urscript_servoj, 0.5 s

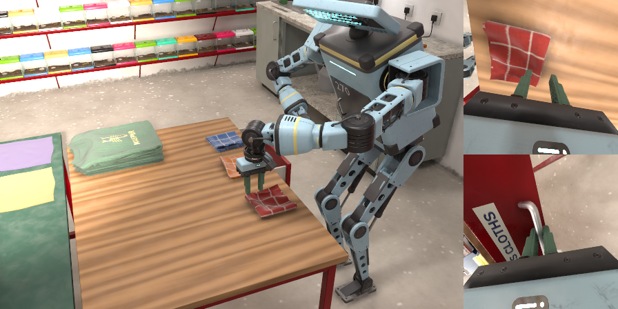R joints 59 57 -113 122 -36 -76 26, 303 -260 665, 76 -1 -65, -65 0 -76, 12. L joints 106 29 -88 69 83 -84 -49, 616 217 860, 0 0 -100, 100 3 0, 36. Torso joints 419. Base. Camera 1106 1312 1693, -30 -81 -50, -93 36 -2
servoj([1.0217, 0.9871, -1.9780, 2.1368, -0.6290, -1.3316, 0.4494]) # right
rq_move(228) # right
servoj([1.8445, 0.5105, -1.5368, 1.1959, 1.4515, -1.4719, -0.8523]) # left
rq_move(171) # left
set_torso([0.419])
set_base([0.000, 0.000, 0.0000])

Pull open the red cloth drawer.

servoj([0.9295, 0.9956, -2.0042, 2.1638, -0.7227, -1.3962, 0.4747]) # right
rq_move(255) # right
servoj([1.8449, 0.5104, -1.5369, 1.1966, 1.4513, -1.4724, -0.8513]) # left
set_base([0.000, 0.000, -0.0001])
